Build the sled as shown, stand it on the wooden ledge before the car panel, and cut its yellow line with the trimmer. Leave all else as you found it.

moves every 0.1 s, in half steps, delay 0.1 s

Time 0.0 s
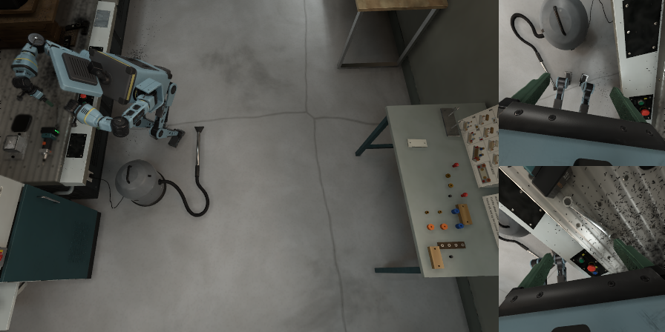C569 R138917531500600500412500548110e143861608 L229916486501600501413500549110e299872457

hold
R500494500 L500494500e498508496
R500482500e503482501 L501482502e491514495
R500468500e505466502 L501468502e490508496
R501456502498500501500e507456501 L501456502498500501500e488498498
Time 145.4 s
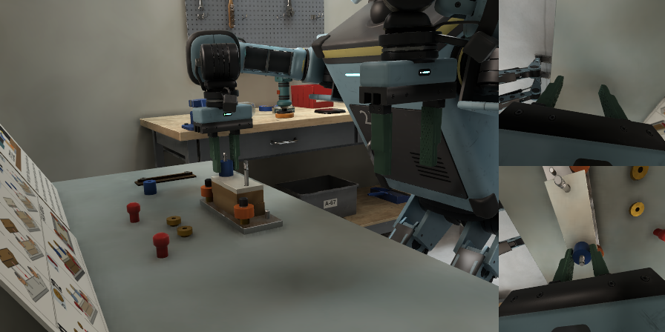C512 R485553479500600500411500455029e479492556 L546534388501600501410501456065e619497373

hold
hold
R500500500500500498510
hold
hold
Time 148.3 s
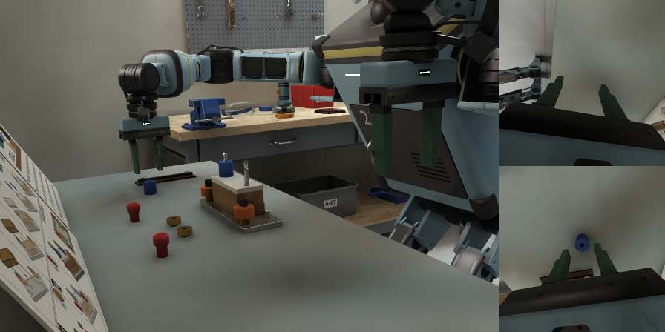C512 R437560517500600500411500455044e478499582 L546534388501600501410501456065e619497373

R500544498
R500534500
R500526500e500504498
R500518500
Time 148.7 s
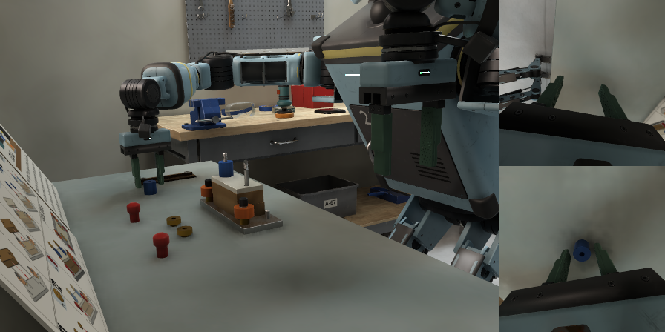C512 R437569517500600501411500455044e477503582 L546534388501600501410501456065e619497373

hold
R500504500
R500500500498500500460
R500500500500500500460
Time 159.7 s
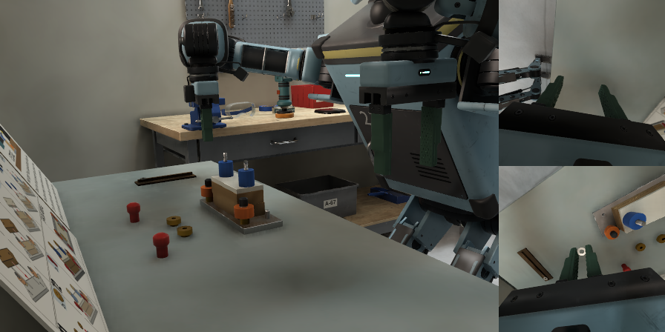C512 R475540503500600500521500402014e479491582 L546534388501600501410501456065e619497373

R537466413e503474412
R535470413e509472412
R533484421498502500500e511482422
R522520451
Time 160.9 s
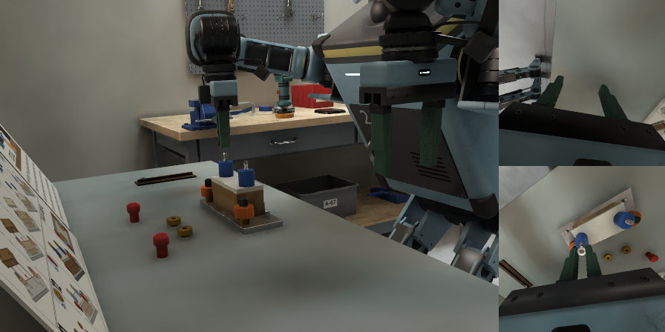C512 R485541479499600500519500402014e479488556 L546534388501600501410501456065e619497373

R500516500
R500512500
R500510500500500502500
R500508500
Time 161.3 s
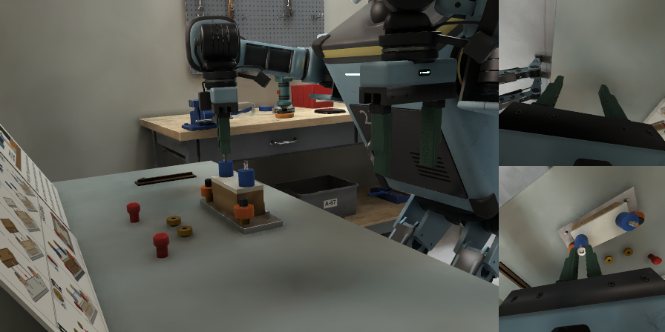C512 R485544479499600500519500402014e479490556 L546534388501600501410501456065e619497373

R500508500500500500500
R500510500
R498512500
R500510500
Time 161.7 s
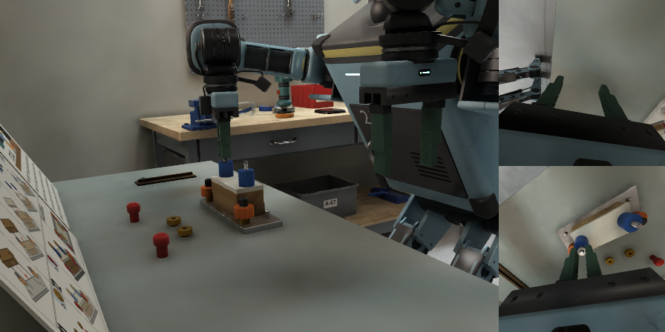C512 R485546479499600500519500402014e479491556 L546534388501600501410501456065e619497373

R500510500
R500510500
R500508500
hold
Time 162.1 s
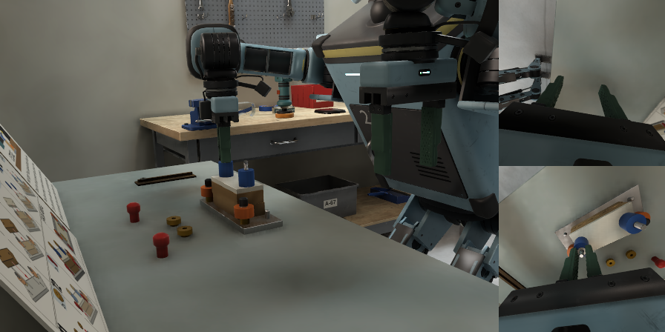C512 R485548479499600500519500402014e478493556 L546534388501600501410501456065e619497373

hold
R500500500500500500510
R500500500500500500503
R500500502
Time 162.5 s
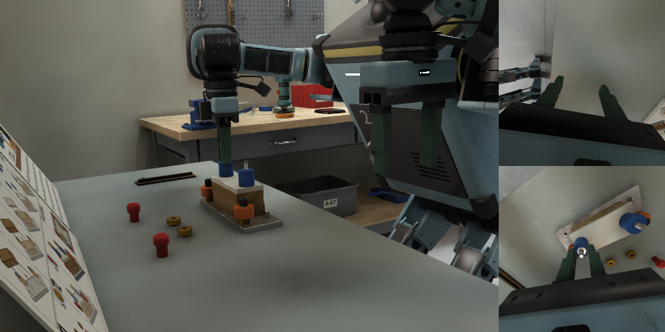C512 R485548479499600500519500402024e478493556 L546534388501600501410501456065e619497373

R498500504
R498500504
hold
R502500498
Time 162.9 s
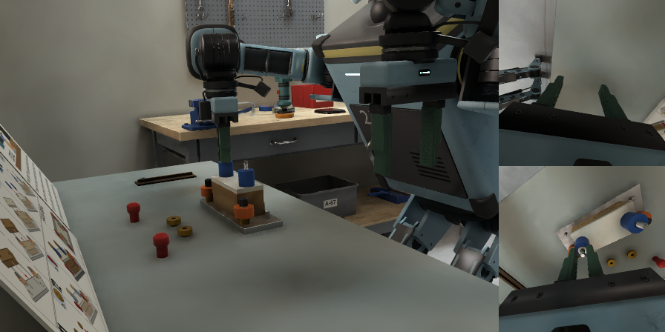C512 R485548480499600500519500402018e478493557 L546534388501600501410501456065e619497373

R502500492
R502500490
hold
R500500498
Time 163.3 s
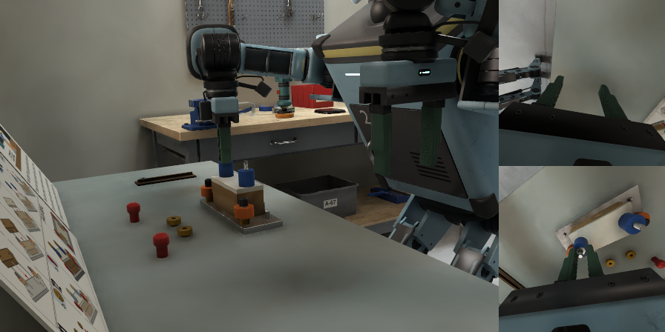C512 R485548479499600500519500402018e478493556 L546534388501600501410501457065e619497373

R500500502e498494502
R500500504500500500507e502494504
Re500498502
hold
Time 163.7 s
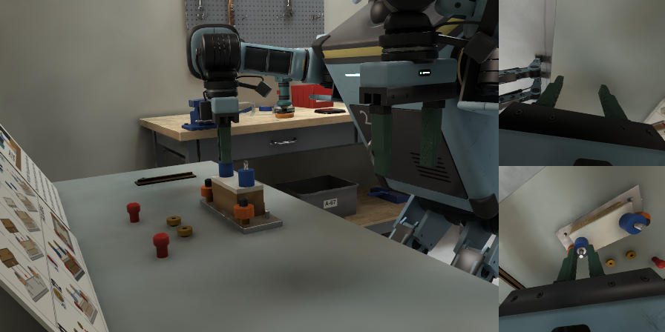C512 R485548479499600500519501402025e478492556 L546534388501600501410501456065e619497373

hold
R500486500
R500458500
R485452516
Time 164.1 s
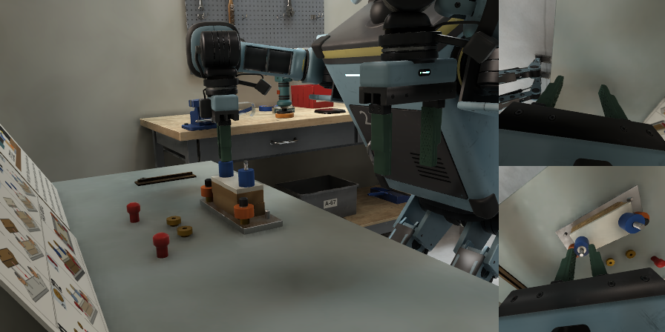C512 R485546479499600500519500402025e479492556 L546534388501600501410501456065e619497373

R461474541e497488544
R440500564500498500505e494500568
R432516574e493514576
R429524576e496522572
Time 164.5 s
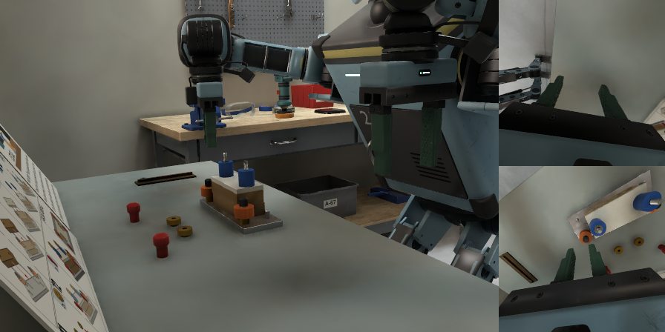C512 R475542490499600500520500402030e478489565 L546534388501600501410501457065e619497373

R429524576500498500500e500518568
R431526576e502520564
R431524576500498500500e506516558
R429524576e506514550
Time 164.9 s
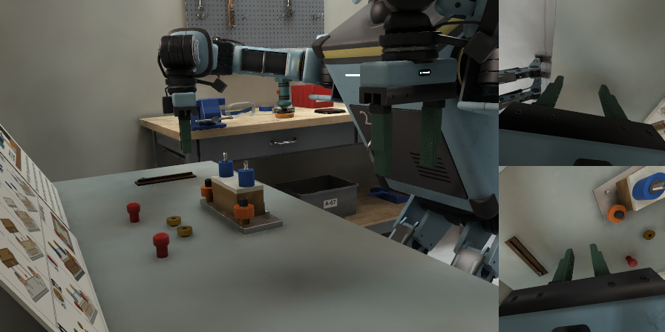C512 R460547507499600500521500402030e478494580 L546534388501600501410501456065e619497373

R430524574500498500500e508514548
R430526574
R429524576
R429524576500498500500
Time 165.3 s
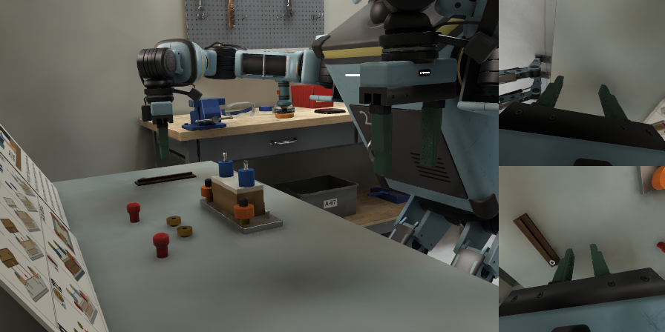C512 R445553523500600500523500403030e480497591 L546534388501600501410501456065e619497373

R432524574
R436530570e505508518
R446540560
R463536539
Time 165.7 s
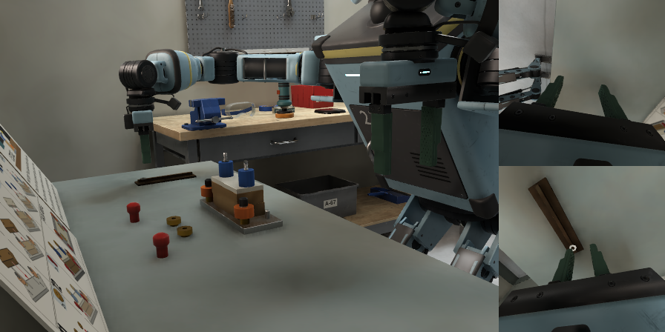C512 R430559540500600500523500403030e481501597 L546534388501600501410501456065e619497373

R483520517
hold
hold
hold
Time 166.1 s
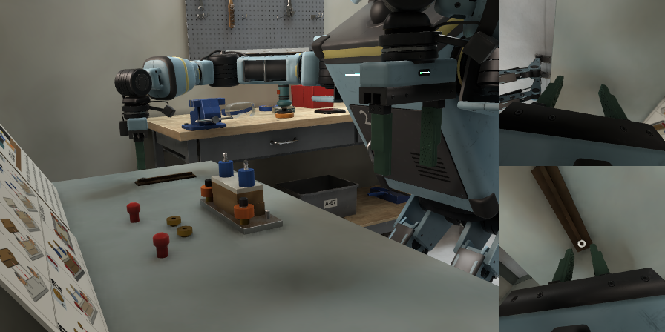C512 R427563543500600500524500403030e482503598 L546534388501600501410501456065e619497373

R500522500500498500500
R500542500
R500540500
R500524500
